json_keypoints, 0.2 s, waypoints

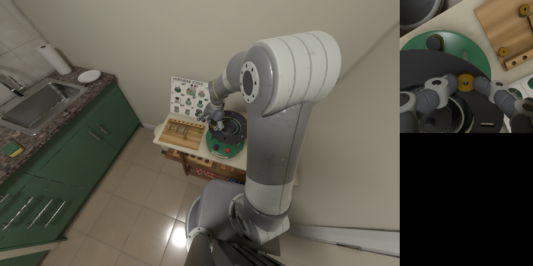R 492 207 1046, 2 2 -100, 58 82 3, 18, tips 0 -23 176, 30 96 176, 0 19 178, -30 94 176. Base. Camera 8 173 1708, 53 12 -84, 23 -97 0
{"arm": {"points": [490.6, 204.8, 1165.9, 481.4, 191.6, 1045.4, 503.4, 222.8, 1046.4], "thumb": [0.0, -22.8, 175.6], "index": [30.3, 95.9, 175.9], "middle": [0.0, 18.8, 177.6], "ring": [-30.3, 94.4, 176.0]}, "base": [0.0, 0.0, 0.000]}

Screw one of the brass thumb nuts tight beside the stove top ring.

{"arm": {"points": [490.3, 206.4, 1166.5, 482.9, 201.5, 1046.2, 502.7, 214.3, 1046.8], "thumb": [0.0, 4.6, 163.0], "index": [30.3, 94.6, 175.8], "middle": [0.0, -19.6, 156.8], "ring": [-30.3, 94.1, 176.1]}, "base": [-0.2, 0.0, 0.001]}
